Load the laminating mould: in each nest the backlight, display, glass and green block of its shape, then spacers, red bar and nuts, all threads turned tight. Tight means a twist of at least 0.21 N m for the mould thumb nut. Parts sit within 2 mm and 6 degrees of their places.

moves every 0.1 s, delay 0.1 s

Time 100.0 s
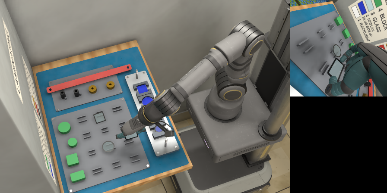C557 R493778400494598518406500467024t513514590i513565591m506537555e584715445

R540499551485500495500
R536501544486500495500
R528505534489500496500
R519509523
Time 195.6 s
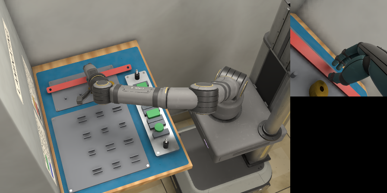C557 R450780456487592537468461586015t513526605i520553605m506554605e545741408

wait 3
R501499500
hold
hold
R500500501
hold
hold
R499503501498500500500
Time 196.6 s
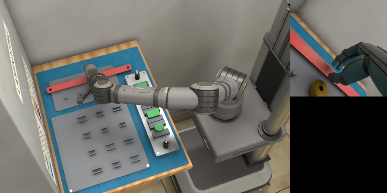C557 R451780456487592537468461586015t513526605i520553605m506554605e545741408

R498507501496500499500
R498508502
R498508502
R499506503
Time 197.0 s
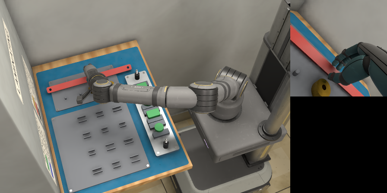C557 R450782456488593534468464588015t513526605i520553605m506554605e544741408

R498505504
R498503505e498498504
R498502506
R498502507
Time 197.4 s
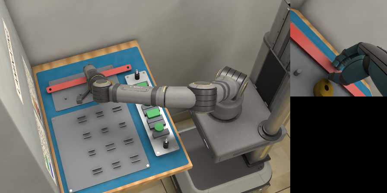C557 R450783457487593534468464587014t513526605i520552605m505553605e544741409

R498502508
R497502508
R497502508t500497500i500503501m500505502
R497501509497500499500t500493499i500507500m500510501
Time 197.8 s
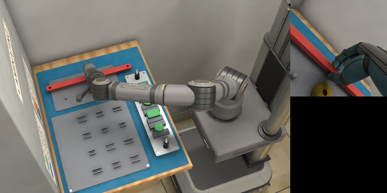C557 R449783459488593534468464588016t512525605i520554605m505552604e543741410

R497500510494500498500t500492499i500506500m500511501
R497499509488500496500t500495500m500506501
R498500506484500494500t500498500m500501500
R498501505481500493500m500498500
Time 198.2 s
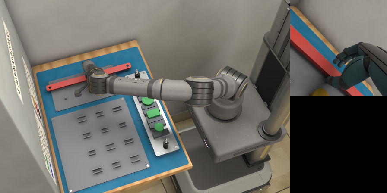C557 R448783462491597524467474591031t512517605i520559605m505562606e541738415

R498502504480500493500t501501500
R499502503482500494500t501502500
R499502502485500495500e491498515
Rt500502500
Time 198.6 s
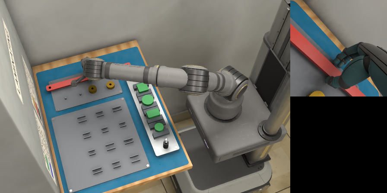C557 R448784462499600504466496594030t513518605i520560605m505560605e537736422

Rt500502500
hold
hold
hold
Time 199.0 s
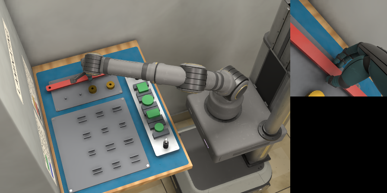C557 R448784462500600500466500594028t513519605i520560605m505560605e537736423

R501500500503500501500
R501499500506499502500i500497500m500497500
R501499500506499502500i500495500m500495500
Rm500495500
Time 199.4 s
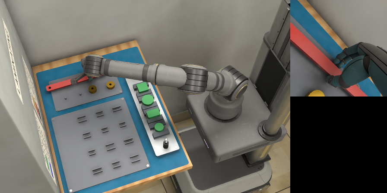C557 R448784462498600505465495594026t513519605i520557605m505558605e538736421

Ri500495500m500494500
R500500500t500502500i500499500m500499500
Rt500507499i500499500m500498499
Rt501513497i499497499m500497498
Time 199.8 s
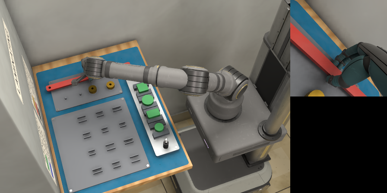C557 R448784462498600506465493593021t513520605i520554605m505554605e538736421

Rt501518495i499493498m500494497
Rm500493497
Rt501516495i499491497m499491496
hold
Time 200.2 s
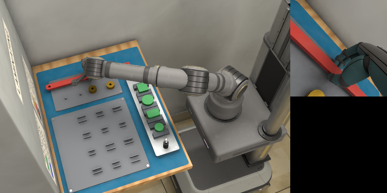C557 R448784462498600506465493593017t513524604i520553605m506553605e538736421

hold
R500494500m500491497
R500487500
R500473500
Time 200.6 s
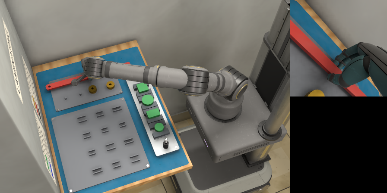C557 R448783462498600506465493593017t513523604i520553605m506553605e538736421

R501462500
R506456496500497500500
R513458492500494500500
R519469488500487500500
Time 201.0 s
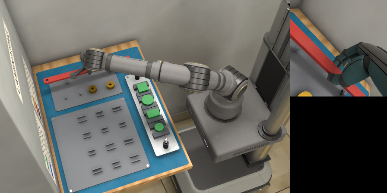C557 R450770461498600506463493593017t513523604i520553605m506553605e540733422

R522482486500482499500e539472506
R525492484500478499500
R528497482500476499500
R530499481499475499500
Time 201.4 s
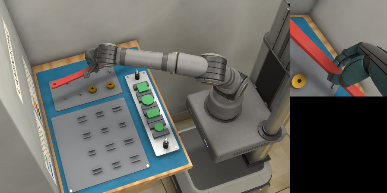C557 R458766456497600506443493582017t513523604i520553605m506553605e554724425

R531500480499475498500
R528500482499478498500e540478550
R525501484499481498500e528483576
R521504486499483498500e514492591
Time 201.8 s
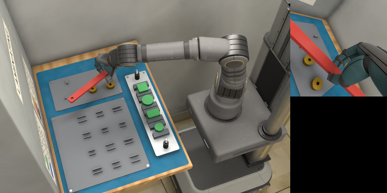C557 R468765450497600504424495565017t513523604i520553605m506553605e569715440

R522504485499481498500e507503594
R525501483500478499500e507511581
R529497481500476500500
R531496480500475500500
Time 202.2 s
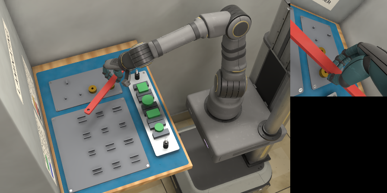C557 R476767444498600503411497545017t513523604i520553605m506553605e572717468

R531497479499475499500
R531498479499475498500
R531499479499475498500
R531499480499475498500
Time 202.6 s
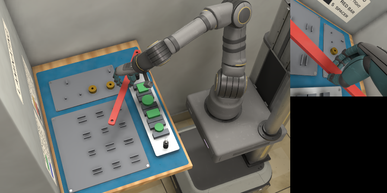C557 R486766437498600502402497518017t513523604i520553605m506553605e575723482

R531499480499475498500
R530499480499475498500
R527500482500475499500
R522501485499475499500
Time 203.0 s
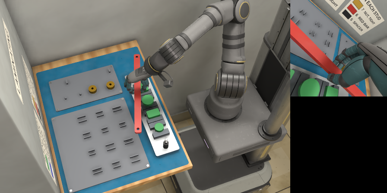C557 R496766431499600501401499490017t513523604i520553605m506553605e576730492

R521502486499478499500
R521504486499482498500
R519509487500489499500
R514513490500494499500
